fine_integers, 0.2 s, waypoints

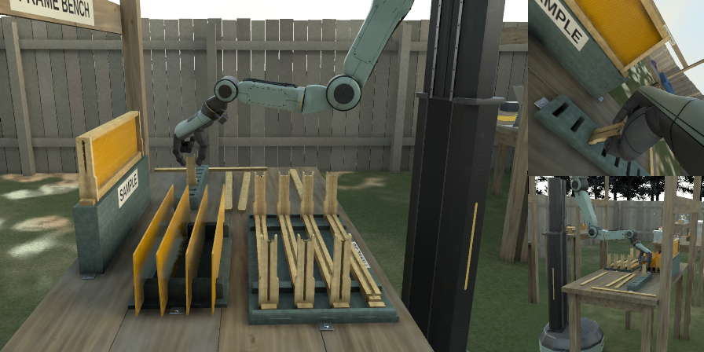R 647 -278 114, -6 -24 -97, 97 -26 0, 17, tips 20 30 148, 20 80 150, 8 52 89, -13 48 80. Base. Camera 851 1151 440, -29 -92 -26, -95 30 0
64650,-27773,11436,23562,18143,-2941,1690,1978,3032,14842,2041,8015,15025,778,5249,8919,-1330,4810,7970,0,0,0

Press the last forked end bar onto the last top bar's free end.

64658,-27781,11124,23557,18129,-2922,1155,1978,3332,14842,2141,7415,15025,818,5227,8904,-1329,4809,7980,0,0,1
